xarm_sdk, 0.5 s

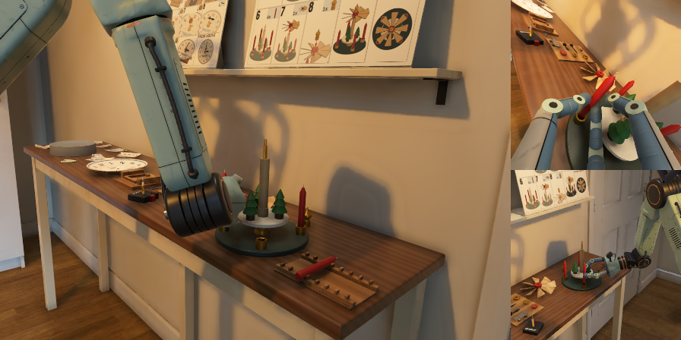R 463 -44 80, 74 62 -27, 64 -77 -1, 12, tips 0 -17 147, 11 7 146, -10 6 146. Base. Camera -22 -582 305, 71 67 -22, 69 -72 4
arm.set_servo_cartesian([462.6, -44.0, 80.0, -177.7, -74.6, 37.5])
arm.set_gripper_position(70)
arm.move_thumb(0.0, -17.0, 147.0)
arm.move_index(11.0, 7.2, 146.0)
arm.move_middle(-9.8, 6.0, 145.7)
base.move(0.0, 0.0, 0.0)

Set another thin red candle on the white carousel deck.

arm.set_servo_cartesian([464.0, -44.9, 73.8, -178.5, -74.1, 38.3])
arm.set_gripper_position(3)
arm.move_thumb(0.0, -11.1, 144.5)
arm.move_index(9.2, 2.5, 144.2)
arm.move_middle(-8.9, 2.5, 144.6)
base.move(-0.1, 0.1, 0.0)
